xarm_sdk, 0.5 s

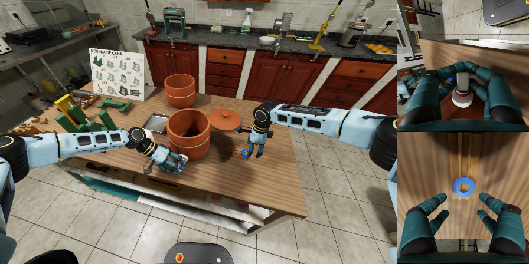R 535 -235 61, -1 -7 -100, 98 -19 0, 57, tips 19 -36 131, 19 37 131, -19 37 131, -19 -36 131. L 422 104 48, -18 -71 -68, 14 67 -73, 0, tips 19 8 127, 19 -4 126, -19 -16 131, -19 16 131. Base. Camera 133 4 612, 67 3 -74, 5 -100 0
right.set_servo_cartesian([535.3, -234.6, 60.7, 179.9, 4.0, 79.2])
right.set_gripper_position(430)
right.move_thumb(18.6, -36.1, 131.4)
right.move_index(18.6, 36.7, 131.5)
right.move_middle(-18.6, 36.6, 131.1)
right.move_ring(-18.6, -36.3, 131.3)
left.set_servo_cartesian([422.4, 103.5, 47.7, -133.0, -1.3, 167.1])
left.set_gripper_position(0)
left.move_thumb(18.8, 7.9, 127.4)
left.move_index(18.6, -3.8, 126.0)
left.move_middle(-18.6, -16.1, 130.5)
left.move_ring(-18.6, 16.2, 130.9)
base.move(0.0, 0.0, 0.0)

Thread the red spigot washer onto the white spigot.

right.set_servo_cartesian([535.3, -234.4, 60.9, 179.9, 4.0, 79.2])
right.set_gripper_position(431)
right.move_thumb(18.6, -36.3, 131.4)
right.move_index(18.6, 37.0, 131.5)
right.move_middle(-18.6, 36.7, 131.4)
right.move_ring(-18.6, -36.6, 131.5)
left.set_servo_cartesian([426.6, 102.6, 47.5, -133.1, -1.2, 167.3])
left.move_thumb(18.8, 14.9, 128.9)
left.move_index(18.6, -10.8, 127.5)
left.move_middle(-18.6, -10.0, 127.0)
left.move_ring(-18.6, 9.7, 127.4)
